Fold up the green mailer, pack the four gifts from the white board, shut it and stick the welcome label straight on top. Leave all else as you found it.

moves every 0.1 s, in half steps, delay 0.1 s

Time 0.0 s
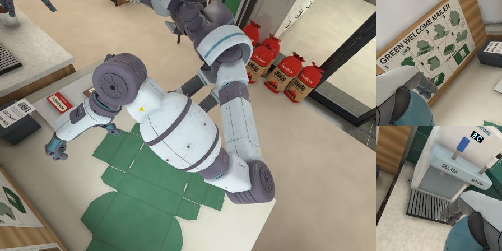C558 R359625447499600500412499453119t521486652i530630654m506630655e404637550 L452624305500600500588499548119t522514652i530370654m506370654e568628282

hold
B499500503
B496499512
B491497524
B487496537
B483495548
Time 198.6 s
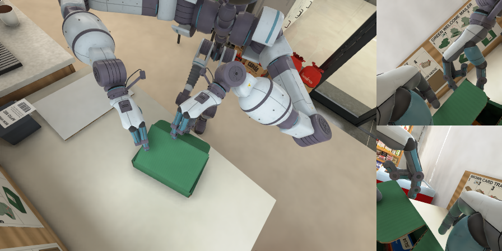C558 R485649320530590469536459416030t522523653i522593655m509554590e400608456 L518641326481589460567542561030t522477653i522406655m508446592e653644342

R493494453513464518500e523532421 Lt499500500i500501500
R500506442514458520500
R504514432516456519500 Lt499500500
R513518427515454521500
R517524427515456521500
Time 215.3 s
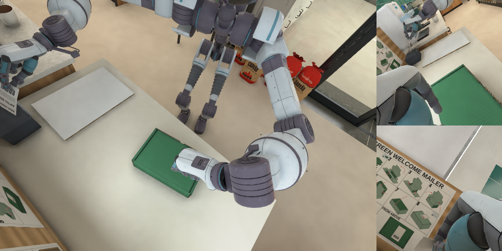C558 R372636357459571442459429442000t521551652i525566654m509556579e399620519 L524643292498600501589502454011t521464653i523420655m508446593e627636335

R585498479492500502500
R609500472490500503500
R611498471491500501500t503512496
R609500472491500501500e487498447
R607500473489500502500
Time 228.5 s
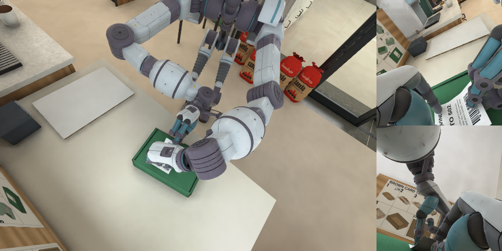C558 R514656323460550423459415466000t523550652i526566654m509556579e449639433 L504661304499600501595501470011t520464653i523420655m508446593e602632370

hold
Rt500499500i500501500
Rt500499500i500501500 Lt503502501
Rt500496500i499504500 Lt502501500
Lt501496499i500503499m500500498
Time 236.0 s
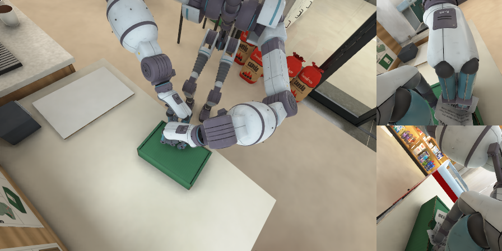C558 R515661340494593463579482442000t522545650i524571653m509556579e437573458 L514661324498600500595502470012t522465653i523419655m509446593e625644369

Rt500497501i500498499
Rt500495502i500499500
Rt500496502m500500501
R487566487t500499501i500495499 Lt498499500
R488560488t501505499i502490497
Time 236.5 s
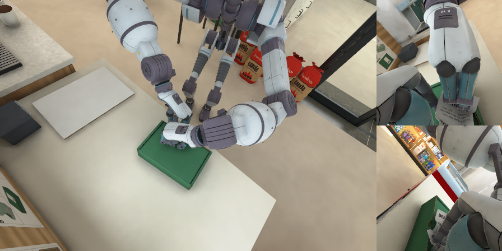C558 R515661340494593463579482442000t522546650i524571653m509556579e437573458 L514661324499600500595501470012t522465653i523419655m509446593e625644369

R492546491t501507498i502488496e497520490
R496532493e488530496 L495514487i499500500
R498518497m500500499e486530499 L495510487t496499499
R499510498i502488496e486532499 L490504483t496500499
R500506500t501508498e488526500 L484502473t496500499
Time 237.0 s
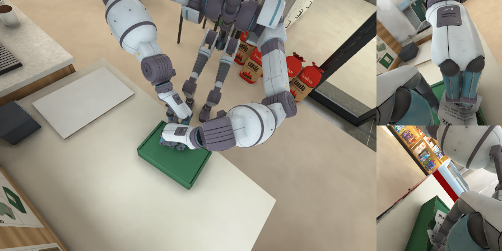C558 R515660339493593464579483441000t522546650i525571653m509556579e433578459 L513661322499600501595501470011t521464653i523420655m509446593e624643369

Ri502488496e493516500 L478500464t499501500
R498506501i502488496 L476500460t501501501
L478504467
Ri502488496 L483510475t502500500
Rt500507498 L490514483
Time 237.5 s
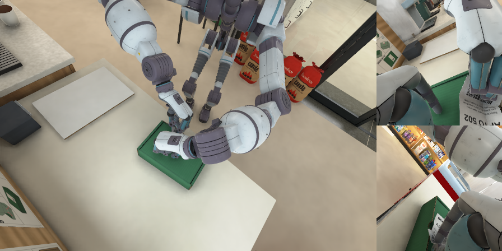C558 R515660340493593464579483441000t523548650i525568653m509556579e432580459 L508661314499600502595502470012t523465654i523419655m509446593e614639369

L495520491
Ri502489496 L497522495t498499500i500499500
R496510498 Li500499500
Rt500508498i502489496 Lt497499500
hold
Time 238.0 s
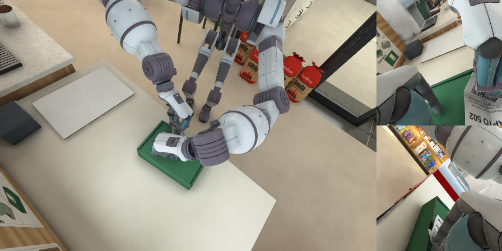C558 R515660340493593464579483441000t522548650i525567653m509556579e433580459 L507661313499600501595501470012t523465653i523420655m509446593e613638369

Lt496499500
R496508498i502488496 Li500498500
R496504498e494512501 Lt495498500i499498500
R496502498e491520501
R496502498t501509497i502489496e491522501 Li499499501
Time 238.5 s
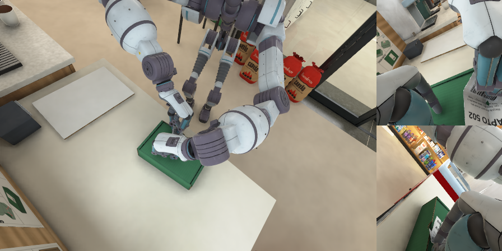C558 R515659340493593465579484441000t522549650i525566653m509556579e431582460 L507661313499600501595501470012t523465653i523419654m509446593e613638369

R497498495e494514501 Lt494499500
R498498497t500504499i501494498
R500492496t500499501i500499500 Lt494499499
R501488495
R503482493 Lt494499499i499498500
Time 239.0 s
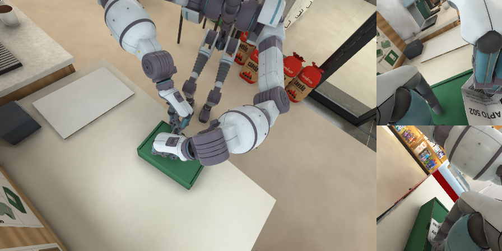C558 R515657340493593465579484441000t522548651i525565653m509556579e431583460 L507661313499600501595501470011t521464653i523421655m509446593e613638369

R505476492t500502500i500498500e496510500 L500522496i499497500
R507470491e495516499
R508468490t500503499 Lt496500500
R508470490t500504499i500497499 Li499497501
R505484492 Lt497500500
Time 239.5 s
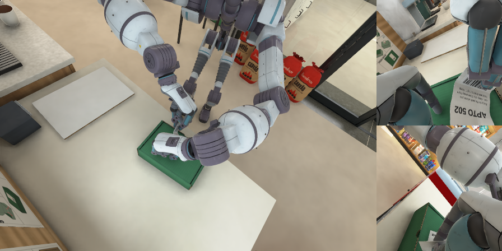C558 R517648339492593465579484441000t522548652i525565654m509556579e431584459 L507661313499600501595501470011t520464653i523420655m509446593e613638369

Rt501504499 Lt497501500
hold
hold
hold
Lt498501500
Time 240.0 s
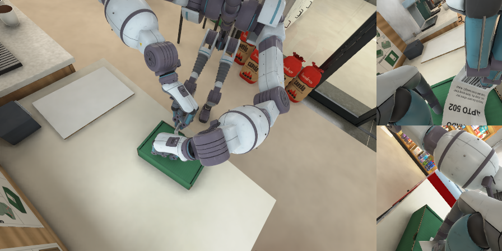C558 R518648339493593465579484441000t522548652i525565654m509556579e431584459 L507661313498600501595502470011t520464653i523420655m509446593e613638369

R497506495 Li499496500
hold
Lt498502501
Li499496501
hold
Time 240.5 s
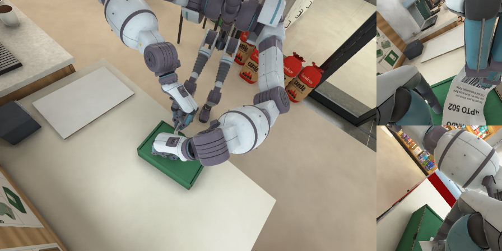C558 R517648338493593465579484441000t522548652i525565654m509556579e431584459 L507661313499600501595501470011t521464653i523418655m509446593e613638369

R498500497 Lt498503501
R499478494
R499454491 Li500498501
R499444491495506496500e503476510 Lt499503501
R499452491489512493500e496486516 L500520496t499503500
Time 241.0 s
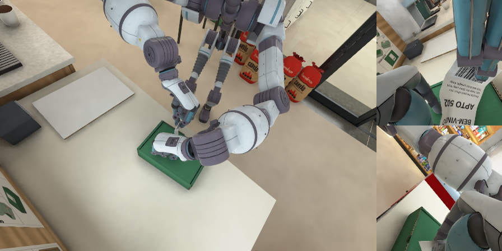C558 R517640337493593464578482440000t522548652i525565654m509556579e431581460 L507661313499600501595501470011t521464654i523419655m509446593e613638369

R497470490483520491500e486504520 L500506493i499498500
R494490490479526489500t501505499i500496499e482518517 L504486488
R498498492476528487500t502507498i501494498e475548513 L517466478
R501500497475526485500t502509497i501492497e471580506 L535452472t501499500i500501500
R499502498473528486500t502511496i502490496 L551450465498502501500i500502500
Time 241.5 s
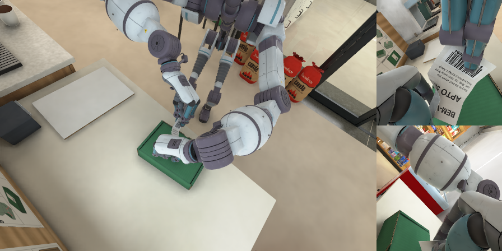C558 R517635335493586449560463429000t522549652i525565654m509556579e426590464 L511655309499600501595502470015t520466653i523417655m509446593e613634368

R500506496474528488500t502512496i502489496 L562456459500504500500t501498500
R500508493474528488500t502513495i502488495 L565460452
R500510493473530486500 L565460452
R500510496473530486500 L544474469
R500508496472530489500 L519488489
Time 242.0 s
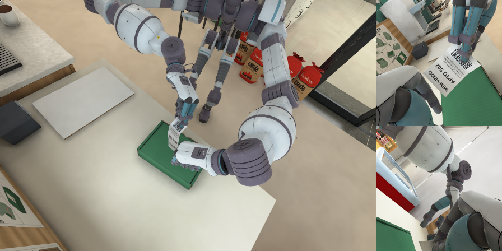C558 R517635333488574433535440428000t522550651i525565653m509556579e424612461 L526644298498600501595502469012t521465653i523419655m509446593e616626367

R500508496472530489500e512570474 L502502499499502498500
R499512494473530486500e518566468 Le502492499
R502512492474530488500e523566465
R502512492474530488500e530564461
R503510493472532489500e536558455 L500498500
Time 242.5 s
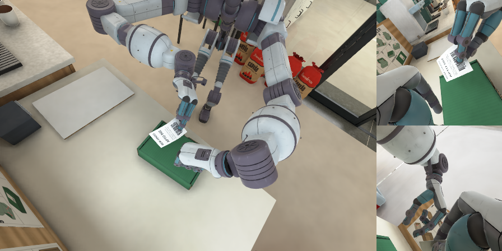C558 R516636331478559422508422438000t522550651i525565653m509556579e428629454 L526645298499600501595502468012t521465653i523419655m509446593e616624367

R501512495474532488500
R502512492474530488500
R501512490474530488500
R502510492475532489500e555548451
R504510491475532489500e556542450
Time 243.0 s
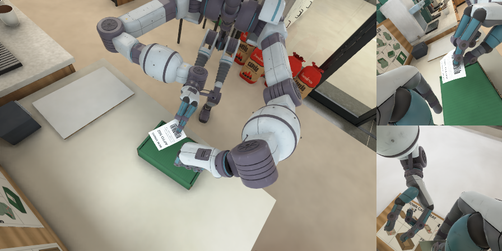C558 R515637329466545418485411457000t522550651i525565653m509556579e437640445 L526644298499600501595501468012t521465653i523419655m509446593e616624367

R504510491474532488500e559540451
R502512492476532487500
R500506493483522491500
R502506496
Rt503512496i502490496
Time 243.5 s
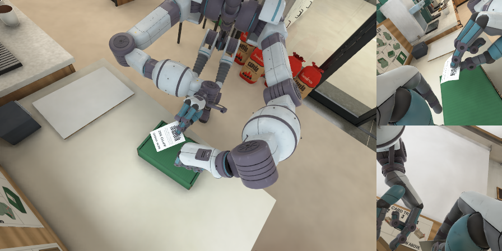C558 R515638327451534420468407479000t522550651i525565653m509556579e450650434 L527645298499600501595502468012t521465653i523419655m509446593e616624367

R500502500501502502500t502506498i501495499
R500502500t502503499i500498500
hold
Ri500497499
L502498503
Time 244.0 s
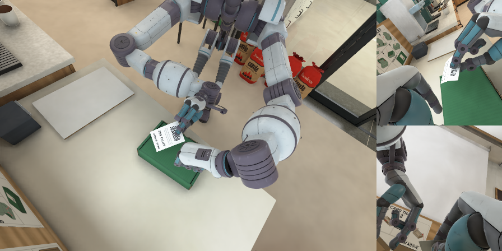C558 R515638327450534420469407479000t523549651i525566654m509556579e451650434 L526645298499600501595502468012t521465653i523419655m509446593e616624367

R501498502t502505499i501496499 L501494506
Rt501505499 L504494507
R501498502 L503496505
Ri500495499 L501498502
hold
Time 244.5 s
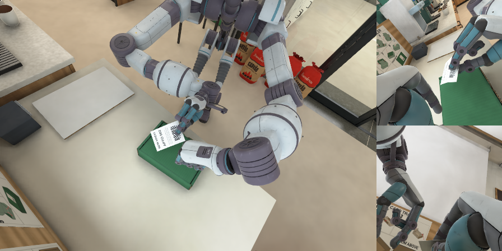C558 R516638328450534420469407479000t522549652i525566655m509556579e451650434 L527643299499600501595501468012t521465653i523419655m509446593e618625367

hold
R496502500496488493500t502506498i501494498
R493502500492476486500
R487504501491470482500t502508498i501494498e456510547
R488506500491470482500t501510497i501492497e454504548
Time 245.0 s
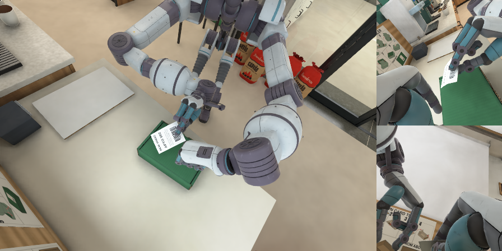C558 R515638327464535413464409478000t523549652i525565655m509556579e445652440 L527643299499600501595502468012t521465653i523419655m509446593e617625367

R488506500491470482500t502511496i502490496e455502550
R490506499491468482500t502512496i502488496e458506551
R487506498491468482500t502514495i502486495e461508551
R487508498491470482500t503515495i503484494e464506549
R489506497490470483500i503485494e466506548
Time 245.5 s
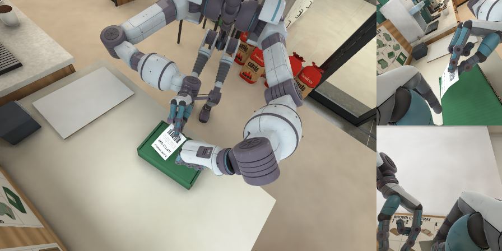C558 R513640326494531405456414474000t522550652i525565655m509556579e435653452 L527643299499600501595502468012t521465653i523419655m509446593e617625367

R492504498491470485500e470506543
R493504500496480489500i502485494
hold
Rt502513495i501487495
Rt501507498i500493498
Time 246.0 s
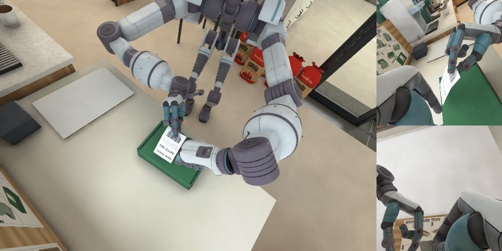C558 R513640326510527404453416471000t523550652i526565655m509556579e431654458 L527643299499600501595502468012t521465653i523419655m509446593e617625367

Rt501506498i500494498
Re497476495
Re494454490
Rt502507498e494442485
Rt502506498e495442484
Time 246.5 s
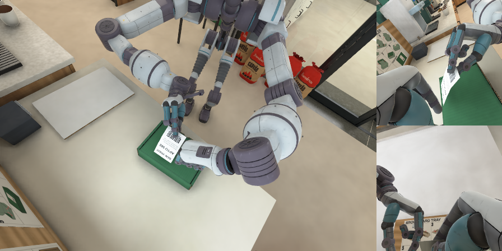C558 R513640326510527404453416472000t522550652i525565655m509556579e430647456 L527643299499600501595502468012t521465653i523419655m509446593e617625367

Rt502507498e496444486
Rt502506498e497444488
Re499442487
Rt502507498e502440485
Rt502506498i501494498e503452489
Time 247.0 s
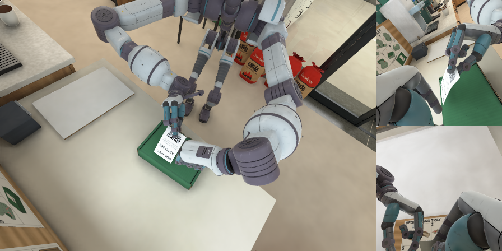C558 R513640326510527404453416472000t522549652i525565655m509556579e429632453 L527643299499600501595502468012t521465653i523419655m509446593e617625367

Rt502507498i501493498
Rt502506498i501494498
hold
hold
hold
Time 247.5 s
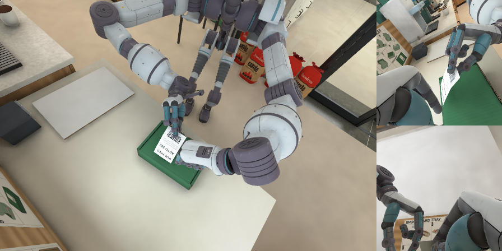C558 R513640326510527404453416471000t522549652i525565655m509556579e429629452 L527643299499600501595502468012t521465653i523419655m509446593e617625367

R498512501503500498500 L470506520
R498526501509500495500e498502501 L441512538
R498532501512500493500e498502501 L424518548
R498528501514500492500e498504504 L427518546
R503528505514500492500e498502504 L437522542
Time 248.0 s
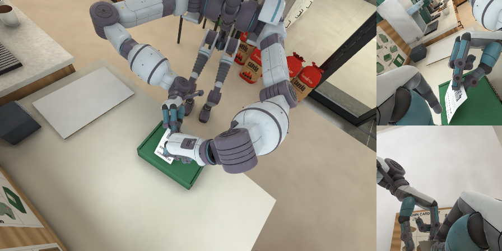C558 R513646326512534407450421465000t522549652i525565655m509556579e429630453 L513647308499600501595501468012t521465653i523419655m509446593e612628368

R506526510512500493500e498504504 L452528536
R509526511512500493500e498502501 L473534521501498502500
R507526512512500493500e500500500 L489536509
R508524509510500494500 L498538501
R505520509509500495500 L501534502
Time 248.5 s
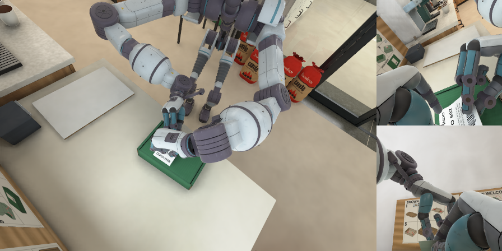C558 R515653329514543411445428457000t522549652i525565655m509556579e429631453 L506655313499600501595502469012t521465653i523419655m509446593e611634369

R503512505 L501522502
hold
hold
hold
hold
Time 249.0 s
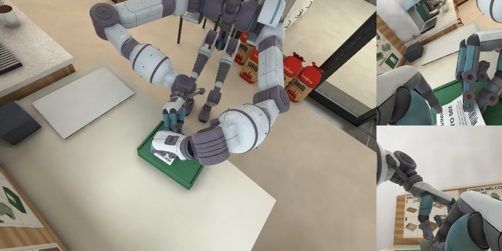C558 R515655330515544412444430456000t522549652i525565655m509556579e429631453 L506658313498600501595502468012t521465653i523419655m509446593e611636369

hold
hold
hold
hold
L497508499
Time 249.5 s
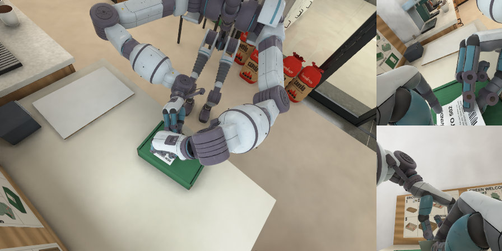C558 R515655330515544412444430456000t522549652i525565655m509556579e429631453 L506658313498600501595502468012t521465653i523419655m509446593e611636369

L495518499
L495522499
L497520499
L500516500
L500518500
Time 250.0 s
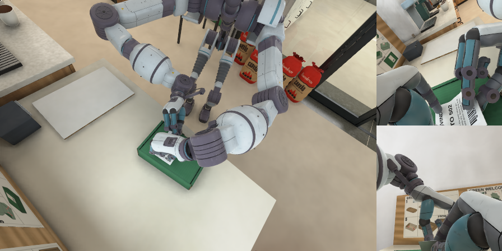C558 R515655330515544412444430456000t522549652i525565655m509556579e429631453 L506661313499600501595502468012t521464653i523419655m509446593e611638369

Rt502508497i501492497 L499518498
Rt502510497i502490497
Rt502508497i501492497
Rt502510497i502490497
Rt502505498i501494498 Li500500499
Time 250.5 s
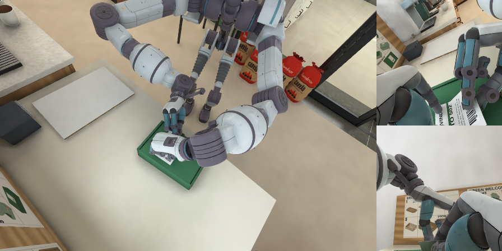C558 R515655330515544411444430456000t522550652i525565655m509556579e429631453 L505661313499600501595502468012t521465653i523419655m509446593e611638369

Rt500502500i500498500
R499500498t500499500i500501500
hold
Rt500499500i500501500 Lt501501500i500500501
Rt501499500i500501500
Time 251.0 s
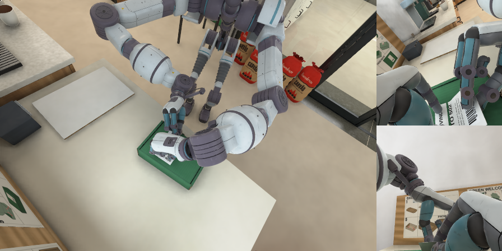C558 R515655330515544411444430456000t522548652i525567655m509556579e429631453 L506661313499600501595501468011t521464653i523419654m509446593e610638369

Rt501497500i500503500
Rt501491500i499509500m500499504
Rt500486500i498512499m500500507
Rt500485501i498509500 Li500498500
Rt501488501i499505500m500500503
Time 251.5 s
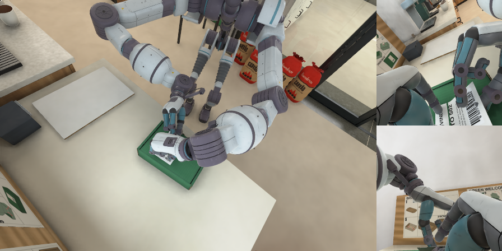C558 R515655330515544411444430456010t520536652i524577655m509555585e429631453 L505661313498600501595502468011t521465653i523421655m509446593e611638369

Rt502492500m500498506
R502500499t503495500 Li499498500
R501498497t504498500m500499505
R499496498t504500501m500500503 Li499497500
R498496497t504501501m500501502 Li499498500
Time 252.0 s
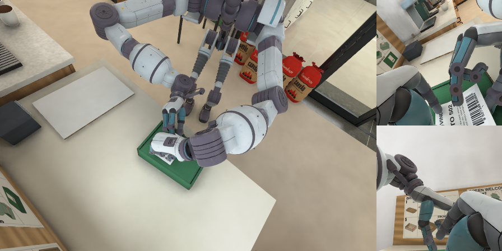C558 R514654330515544411444430456016t521530653i523579655m509553591e429631453 L505661313499600501595502468012t522465653i523420654m509446593e611638369

R498498497t503502501 Lt500495499i500504499m500500498
R497498495t503502501m500501501 Lt501490498i502509498m500501496
R497498495t502502501 Lt501483496i502515496
R495498496 Lm500500496
R495498496t501502500 Lt501492498i501505499m500500496
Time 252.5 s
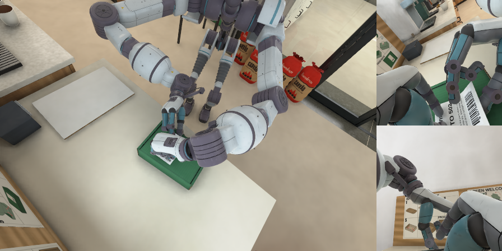C558 R514653329515544412444430456013t523533654i523579655m509554593e429631454 L506662313499600501595501468000t522452650i525432651m509447589e611638369

R495498496t500501500 Lt500502501i500497502m500500496
Rt499501499 Lt499516504i498486504m500500503
Rt499501499 Lt498519504m500500504
Rt498501499 Lt498520504i497486503
Rt498502500 Lt498517503i497489502m500500503
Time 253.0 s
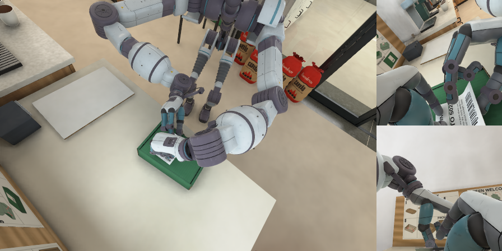C558 R513653329515544411444430456013t524534653i523579655m509554593e428630454 L505661313498600501595502468007t522461652i524422654m509446590e610638369

Rt497502500 Lt499514502
Lt499513502i499494501m500499502
R501502502t497502499
R503500505t497502499 Lt499509502i499497501
R505500509 Li499499500
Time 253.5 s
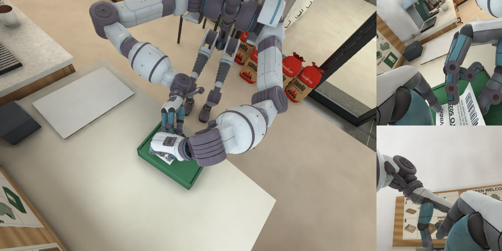C558 R514653329515544411444430456012t522535653i523579655m509554593e428631454 L505661313498600501595502468017t521468654i522415656m509446592e610638369

R506500510e498492501 Lt499507501
R509498515t500501500 Lt499506501i500502500
R511494519 Lt498505500i501503499
Lt497503500i500504499
R501502502 Lt498502500i501504499
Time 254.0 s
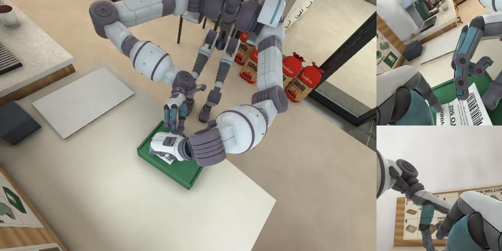C558 R516652333515544411444430456011t520536653i523579655m509554593e428630454 L505661313499600501595501468018t521470654i523418655m509446592e610638369

Rt501501500 Lt498501500i500502500
Lt498500500
Rt501501500 Lt498499500
Lt498499500
Lt498498500
R497504495 Lt498498500
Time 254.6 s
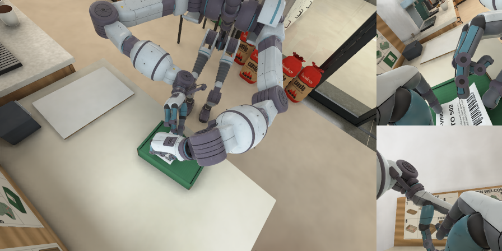C558 R516652333515544411444430456010t521537653i523579655m509554593e428630454 L506661313499600501595501469016t522468654i523419655m509446592e610638369

Lt498497500
Lt498497500
Lt498496500
hold
R503500505 Lt498496499
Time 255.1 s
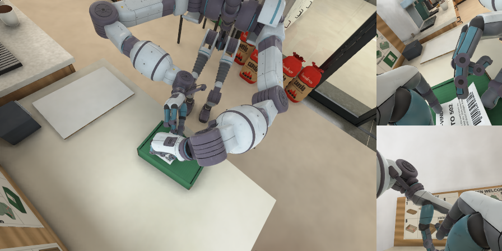C558 R516652333515544411444430456010t521537653i523579655m509554593e428630454 L506661313499600501595501469014t522467654i523419655m509446592e611637369

R511498519 Lt498496499
R516496530503498501500e496490505 Lt497495499
R518496534504494507500e492482510
R514496531508488514500e483470522 Lt497495499
R508502525514478524500e477456535 Lt498495498
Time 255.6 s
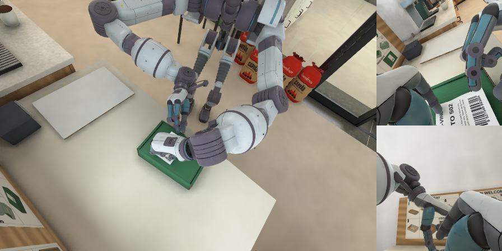C558 R519651339515545412446429454010t521537653i523579655m509554593e427629455 L506661313499600501595501469013t521466654i523419655m509446592e611638369

R502502520517472532500e471444545 Lt498495498
R498506515518470534500e474440546
R498504515519470533500
R500504516521468534500 Li500497501
R499504514521468534500e488428538
